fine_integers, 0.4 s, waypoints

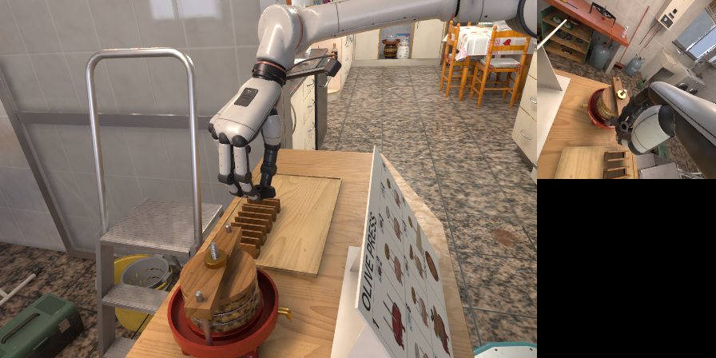R 759 262 228, -1 0 -100, 32 95 0, 20, tips 22 45 176, 33 86 178, 9 85 178, -14 61 80, -31 59 72. Base. Camera 481 781 555, 39 -79 -47, -91 -40 -7
75930,26202,22762,-5108,-30944,29,1967,2188,4471,17616,3349,8601,17750,893,8536,17790,-1413,6095,7966,-3117,5932,7231,0,0,0

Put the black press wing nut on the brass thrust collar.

77290,35537,24762,-9758,-29924,-146,527,2286,6745,16839,3157,7516,17375,838,7339,17293,-1433,6134,7950,-3057,5930,7221,-3,10,0
